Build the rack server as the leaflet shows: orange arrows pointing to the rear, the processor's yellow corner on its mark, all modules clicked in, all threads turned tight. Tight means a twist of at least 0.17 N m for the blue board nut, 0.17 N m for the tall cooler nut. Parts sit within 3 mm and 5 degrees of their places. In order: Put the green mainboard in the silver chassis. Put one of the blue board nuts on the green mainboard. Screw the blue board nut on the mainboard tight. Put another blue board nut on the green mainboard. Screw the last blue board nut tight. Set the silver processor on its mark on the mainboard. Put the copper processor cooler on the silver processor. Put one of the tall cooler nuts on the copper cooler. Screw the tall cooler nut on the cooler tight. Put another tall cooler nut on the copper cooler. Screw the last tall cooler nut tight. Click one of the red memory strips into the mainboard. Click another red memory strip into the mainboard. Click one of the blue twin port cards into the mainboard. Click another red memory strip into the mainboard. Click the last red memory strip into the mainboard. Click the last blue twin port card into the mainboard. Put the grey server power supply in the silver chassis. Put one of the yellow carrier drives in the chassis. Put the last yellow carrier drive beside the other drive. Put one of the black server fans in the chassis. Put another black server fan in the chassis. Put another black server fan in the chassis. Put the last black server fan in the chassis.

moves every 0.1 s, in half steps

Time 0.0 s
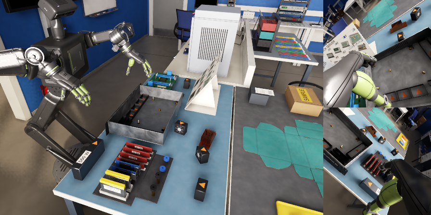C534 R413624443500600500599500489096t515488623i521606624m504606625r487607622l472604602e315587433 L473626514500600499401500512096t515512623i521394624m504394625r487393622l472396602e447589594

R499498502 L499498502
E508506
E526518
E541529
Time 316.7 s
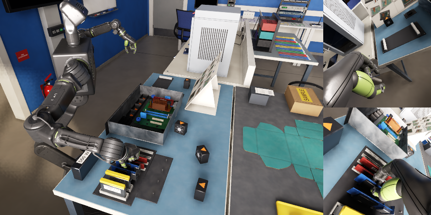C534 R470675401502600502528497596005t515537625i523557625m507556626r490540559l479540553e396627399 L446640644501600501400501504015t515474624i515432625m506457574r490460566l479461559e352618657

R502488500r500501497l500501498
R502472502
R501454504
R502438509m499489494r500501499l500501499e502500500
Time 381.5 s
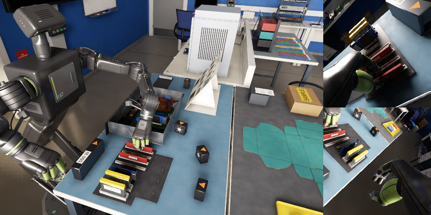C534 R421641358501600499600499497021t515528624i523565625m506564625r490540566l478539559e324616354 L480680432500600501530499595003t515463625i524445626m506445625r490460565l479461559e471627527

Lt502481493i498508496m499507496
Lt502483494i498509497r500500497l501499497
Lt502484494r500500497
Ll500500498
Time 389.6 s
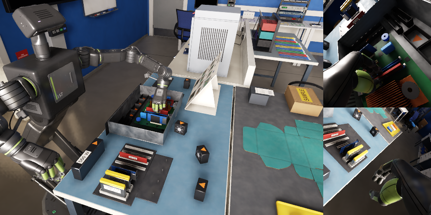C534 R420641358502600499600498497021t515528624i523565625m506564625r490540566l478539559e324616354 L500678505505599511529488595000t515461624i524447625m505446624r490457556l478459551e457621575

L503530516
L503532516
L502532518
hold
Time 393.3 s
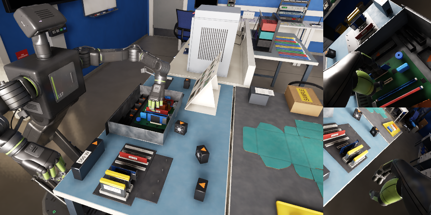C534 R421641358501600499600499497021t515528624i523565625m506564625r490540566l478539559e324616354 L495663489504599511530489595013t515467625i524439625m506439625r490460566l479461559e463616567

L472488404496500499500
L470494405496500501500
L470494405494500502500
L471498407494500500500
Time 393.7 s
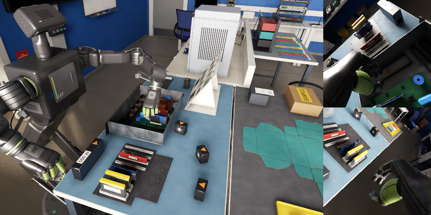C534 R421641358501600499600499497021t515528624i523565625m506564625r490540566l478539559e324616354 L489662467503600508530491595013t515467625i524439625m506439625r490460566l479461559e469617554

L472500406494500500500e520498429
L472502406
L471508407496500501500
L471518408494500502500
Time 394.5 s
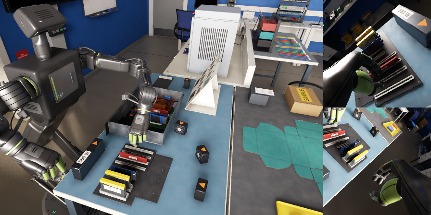C534 R421641358501600499600499497021t515528624i523565625m506564625r490540566l478539559e324616354 L477669425501600503530497595013t515467625i524439625m506439625r490460566l479461559e472620520

L483522445
L487516466
L493510483498500501500
hold
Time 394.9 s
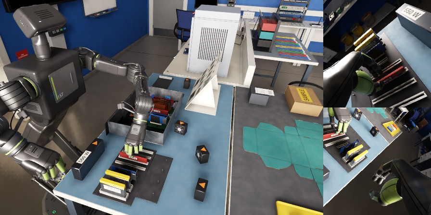C534 R421641358501600499600499497021t515528624i523565625m506564625r490540566l478539559e324616354 L475674416501600501530498595013t515467625i524439625m506439625r490460566l479461559e470623512

L499498503497500499500
L499496503
hold
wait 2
L499496504
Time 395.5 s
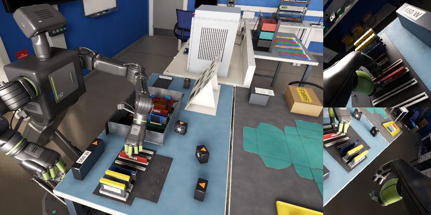C534 R421641358501600499600499497021t515528624i523565625m506564625r490540566l478539559e324616354 L475674416501600500530499595013t515467625i524439625m506439625r490460566l479461559e470623512

hold
hold
hold
L499502503m500499500
L499506503
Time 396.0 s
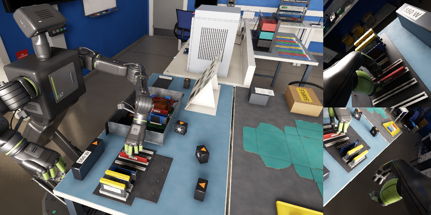C534 R421641358501600499600499497021t515528624i523565625m506564625r490540566l478539559e324616354 L475674416501600500530499595013t515467624i524439625m506439625r490460566l479461559e470623512

L499512503
L499516503
L499518503
L499518503
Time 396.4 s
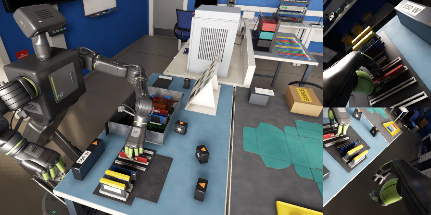C534 R421641358501600499600499497021t515528624i523565625m506564625r490540566l478539559e324616354 L475677416501600501530499595014t515467624i524439625m506438625r490460566l479461559e470626512

L499512503
L499506503
L499502503
L499500503501500502500
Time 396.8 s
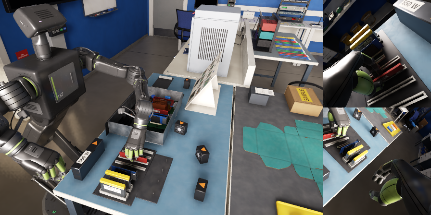C534 R421641358501600499600499497021t515528624i523565625m506564625r490540566l478539559e324616354 L475680416501600500530499595014t515467624i524439625m506438625r490460566l479461559e469627512

hold
hold
Lt500495500i500505500m500505500
hold
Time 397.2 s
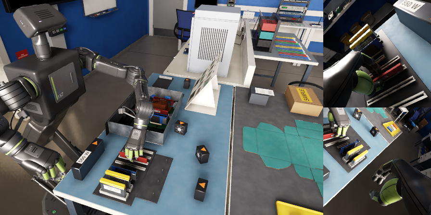C534 R421641358501600499600499497021t515528624i523565625m506564625r490540566l478539559e324616354 L475680416500600501530499595012t515467625i524440625m506439626r490460566l479461559e469627512

Lt500495500i500505500m500506500
Lt500495500i500505500m500506500
Lt500499500i500505500m500506500
Lt501496499i499502500m500502499
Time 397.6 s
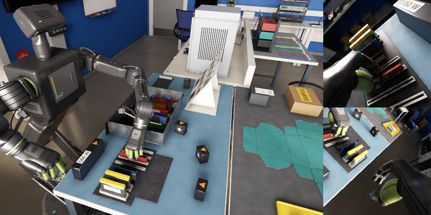C534 R421641358501600499600499497021t515528624i523565625m506564625r490540566l478539559e324616354 L475680416500600501530499595003t515463625i524445626m507445626r490460566l479461559e469627512

Lt501489496i499503498m499504497r500500498l500500499
Lt502481493i498505497m499505496r500500497l501500497
Lt502481493i498507497m499507496
Li498509497m500509496r500500497
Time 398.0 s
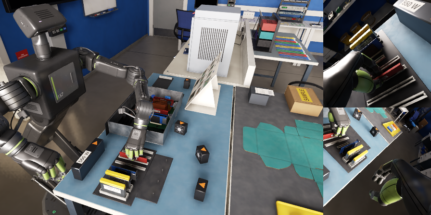C534 R421641358501600499600499497021t515528624i523565625m506564625r490540566l478539559e324616354 L475680416500600501530499595001t515461624i523445625m506445625r490460563l479461557e469627512

Lr500500497l501500498
Ll500500498
L499496503r500500497l500500498
L499490503r500500497l500500498
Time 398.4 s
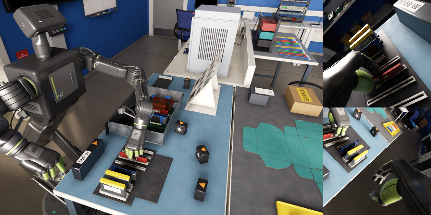C534 R421641358501600499600499497021t515528624i523565625m506564625r490540566l478539559e324616354 L475680416500600501530499595001t515461624i524445626m507445626r491460561l479461555e469627512

L499482504
L501466510499500498500r500499498l500499498
L504452518
L508442537e511464536
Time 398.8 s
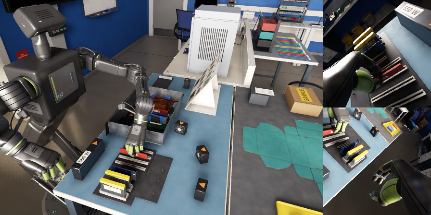C534 R421641358501600499600499497021t515528624i523565625m506564625r490540566l478539559e324616354 L475673418501600501530499595001t515461624i524445626m507445626r491459558l479460553e470624514

L514438558499500498500r499499499l500499499
L521438579501500496500
L522444590
L522450596501500496500m498509495r500499499l500499499
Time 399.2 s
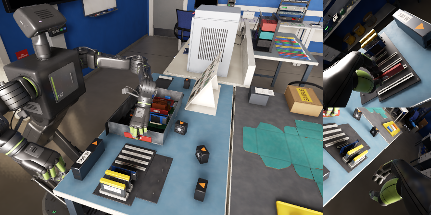C534 R421641358501600499600499497021t515528624i523565625m506564625r490540566l478539559e324616354 L480661433503600501530498595001t515461624i524445626m507445626r490459557l478459552e473617529

L524454595e497476578
L524466597501500497500e490480583
L526478601501502496500
L527490605501502496500
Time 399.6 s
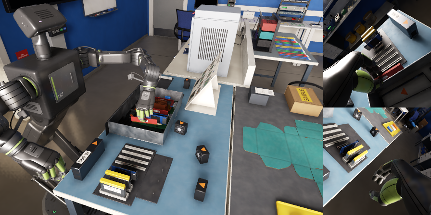C534 R421641358501600499600499497021t515528624i523565625m506564625r490540566l478539559e324616354 L485653454507600500530497595001t515461624i524445626m506446625r490458556l478458551e471613548

L525500607503500497500
L525502605501500496500
L527506605501500496500e467500573
L527512605501500496500e463498570
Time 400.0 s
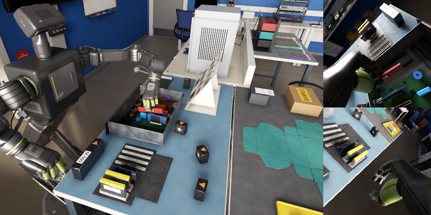C534 R421641358501600499600499497021t515528624i523565625m506564625r490540566l478539559e324616354 L492654478511599501530496595001t515461624i524445626m506446625r490458556l478458551e464615566

L525518599503500495500
L521524588
L518522570501500497500
L511526547
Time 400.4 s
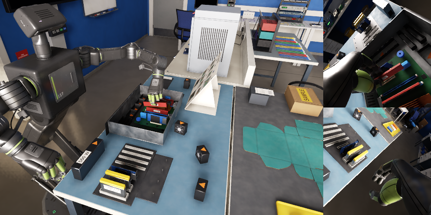C534 R421641358501600499600499497021t515528624i523565625m506564625r490540566l478539559e324616354 L497659496513599502530494595001t515461624i524445626m506446625r490458556l478458551e457616577

L504530526
L502538512
L499542504t501483494i498509496m500508496r500499499
L498534501
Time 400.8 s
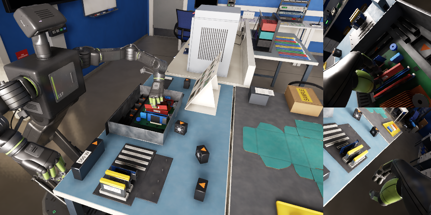C534 R421641358501600499600499497021t515528624i523565625m506564625r490540566l478539559e324616354 L498667500513599503530493595001t515461624i524445626m506446625r490458556l478458551e455619579

L498524501
L498510501
hold
hold
hold
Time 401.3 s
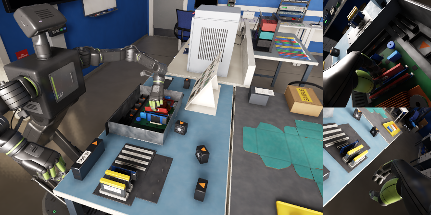C534 R421641358501600499600499497021t515528624i523565625m506564625r490540566l478539559e324616354 L498671500514599503530493595001t515461624i523446625m507445625r490457556l478458551e455620579

hold
L500502500497498499500
L500506500
L500508500
L500508500500498500500
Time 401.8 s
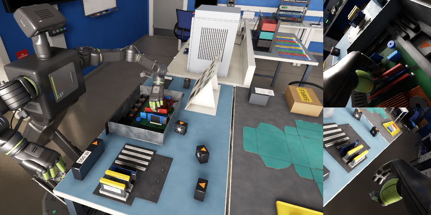C534 R421641358501600499600499497021t515528624i523565625m506564625r490540566l478539559e324616354 L498672500514599502529494596001t515461624i523446625m507445625r490457556l478458551e455621579

L498508501
L498504501
L500502500
L502500499
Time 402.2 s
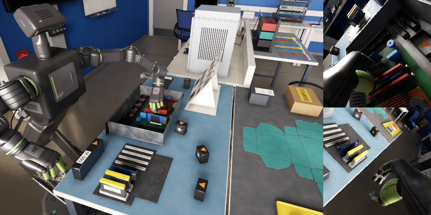C534 R421641358501600499600499497021t515528624i523565625m506564625r490540566l478539559e324616354 L498674499514599502528494596001t515461624i523446625m507445625r490457556l478458551e455621579

L503500501
L503500503
hold
L501498502
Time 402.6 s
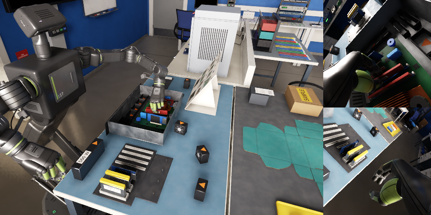C534 R421641358501600499600499497021t515528624i523565625m506564625r490540566l478539559e324616354 L499674499514599502528494596001t515461624i523446625m507445625r490457556l478458551e455622578

L501500502
L500500500
L496500501
L492500502
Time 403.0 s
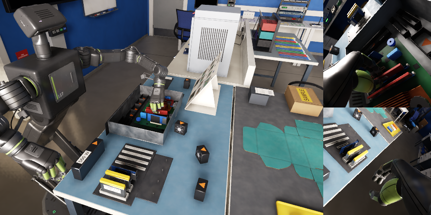C534 R421641358501600499600499497021t515528624i523565625m506564625r490540566l478539559e324616354 L499674499514599502528494596001t515461624i523446625m507445625r490457556l478458551e455622578

L491500505501500502500e497492505
L489500506499500504500
L493502504500500506500
L496504501500500508500
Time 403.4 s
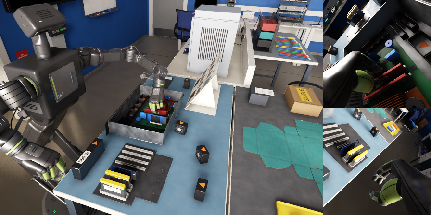C534 R421641358501600499600499497021t515528624i523565625m506564625r490540566l478539559e324616354 L497675500510599502528495596001t514461624i523446625m507445625r490457556l478458551e455621579

L500504500501500510500
L503504501501500510500
L503504501499500511500
L503502501499500509500
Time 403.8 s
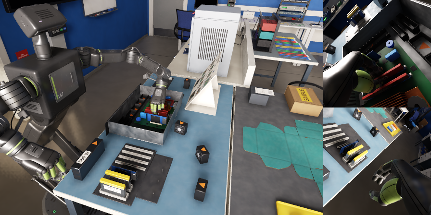C534 R421641358501600499600499497021t515528624i523565625m506564625r490540566l478539559e324616354 L498676500502600502528497596001t514461624i523446625m507445625r490457556l478458551e456622576

L501500504497500505500
L501500504496500501500
hold
hold
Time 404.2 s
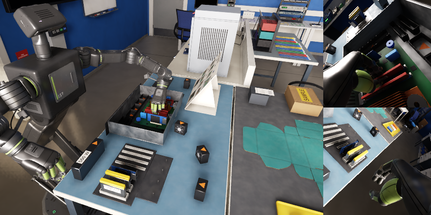C534 R421641358501600499600499497021t515528624i523565625m506564625r490540566l478539559e324616354 L498677500501600500528499596001t514461624i523446625m507445625r490457556l478458551e457623576

hold
hold
L500500500
hold
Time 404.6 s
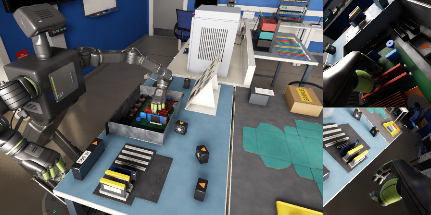C534 R421641358501600499600499497021t515528624i523565625m506564625r490540566l478539559e324616354 L498677500501600501528499596001t514461624i523446625m507445625r490457556l478458551e457623575

hold
hold
L498500501508500498500
L497502499515502495500t503472487i497513494m499513493r500500501l500501501
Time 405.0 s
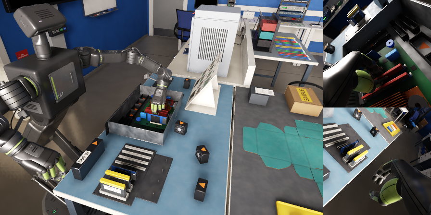C534 R421641358501600499600499497021t515528624i523565625m506564625r490540566l478539559e324616354 L498677500502600504528495596001t514461624i523446625m507445625r490457556l478458551e457622575

L497506499517502495500t506459476i496520490m498520488
L498510501513502496500t507457473i495521489m497521487
L499514504508502498500i496522489m497521487l501500500
L500520506r499500499
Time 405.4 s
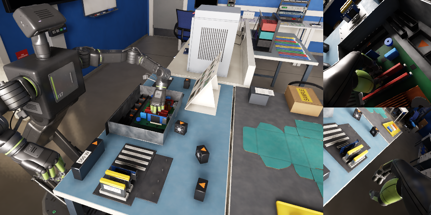C534 R420641358501600499600499497021t515528624i523565625m506564625r490540566l478539559e324616354 L498677499505599512529487595000t515460624i524446625m506446625r490457557l478459552e459621573

L500524508
L501528510l500499499
L502532512
L502532514
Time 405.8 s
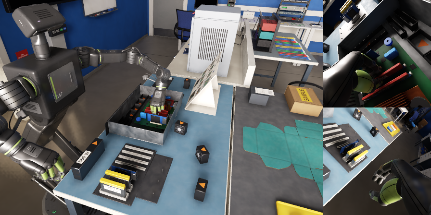C534 R420641358502600499600498497021t515528624i523565625m506564625r490540566l478539559e324616354 L498677499506599511529488595000t514460624i523446625m506446625r489457556l478458551e459622573

L503534516
L503536516
hold
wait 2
L504530511
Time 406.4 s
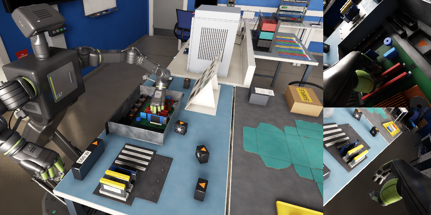C534 R420641358502600499600498497021t515528624i523565625m506564625r490540566l478539559e324616354 L498678500506599511530488595000t514460624i523446625m506446624r489457556l478458551e458622573

L503524510
L502516506
L501506504
L501500502
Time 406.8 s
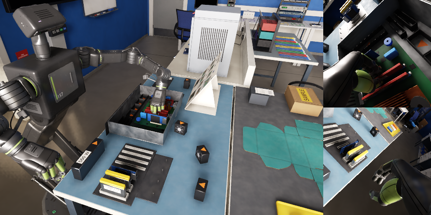C534 R420641358501600499600499497021t515528624i523565625m506564625r490540566l478539559e324616354 L498677500505599512530487595000t515460624i523446625m506446625r489457556l478458551e459622573

L498496501
L498494501
hold
hold
R507502508500494500500t500502500i500499500 Lt503476489i498512495m499511494
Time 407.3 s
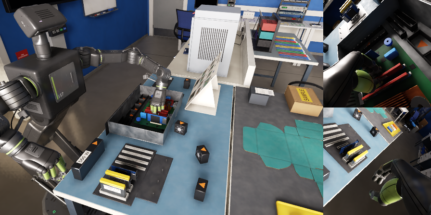C534 R421641358501600499600499497021t515528624i523565625m506564625r490540566l478539559e324616354 L498677500505599512530487595000t514460624i523446625m506446625r489457556l478458551e459622573

R518508517500484500500t500508498i500496499m500497499r500500498l501500499 Lt500499500i500501500m500501500
R535516531500470500500t500503500i500499500m500499500r499500500l501500500 L499496498t500502500i500498500m500498500
R551524541499458498500t501508498i500496499m500496499r500500498l500500499 Lt500504500i500496500m501496500
R562530550499448498500t500499500i500500501m500500501r500500501l500500501 L497492499t500504499i500494499m500494499r500501502l500501501
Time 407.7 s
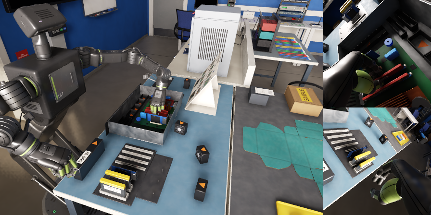C534 R428645364501600500598499518014t515534623i523562625m506563624r490540565l479539559e331613351 L498677499505599512530487595005t515464625i524444625m506444625r489457556l478458551e459622573

R567534554499442498500t500506498i500497499m500497499r500500499l500500499 L496484501t500504499i500495500m500495500r500502506l501503503
R572534557499440498500t499495502i500502501m500502501r500500501l500500501 L494470508500494500500l501502506
R572534557500440500500r500500501 L493460519498486501500r501502504l501501504e485478526
R571532557500440500500 L487452540496472501500t501500500r500500505l500500502
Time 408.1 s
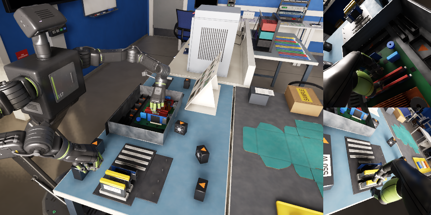C534 R444653376501600500581499559014t515533624i523562625m506562625r490540565l478539559e352607346 L498671501504599512525487596014t514468624i524439625m506439625r490460561l478460556e458619575

R569534558501440497500 L479448559496456501500t500499501m501500500r500500504l500500502
R569534558501442497500e620492508 L472446578494442500500
R567532554499444498500e621496518 L469446589491436499500r500500502
R557532547499450498500e608506525 L468446592491432499500l500500502
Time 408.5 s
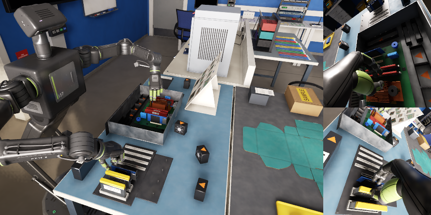C534 R460660388501600502548498588017t515531625i523563626m506563625r490540566l478539559e378605347 L492660516501600508485492599013t515467625i524439625m507439625r490460565l478460558e441613592

R543534537499460498500 L468448592494432500500
R527526521499476498500 L468444590493432498500l501500501
R513516508499488498500 L467444588495432497500l501500501
R503506501 L467448582495436497500
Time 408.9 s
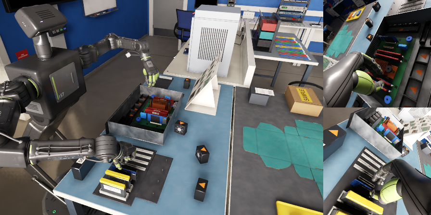C534 R467666394501600502528498596017t515531625i523563626m506563625r490540566l478539559e391608351 L486648536500600502438498578013t515467625i524439625m507439625r490460566l479460559e417609605

L472456570497446497500l500501501
R497500499 L481468552497460497500
L489480533499474498500
L494490514500488500500
